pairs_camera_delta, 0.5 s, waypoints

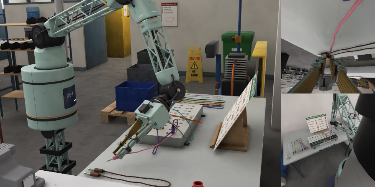R -80 226 1335, -64 69 -34, 57 13 -81, 14. Base. Camera 633, -4 -96 -26

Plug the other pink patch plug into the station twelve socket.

position x=+8 y=-111 z=-11 rotation rx=+0.1 ry=+9.6 rz=-15.6 grip=-6 | base forward=+0 left=+0 turn_left=+0.0
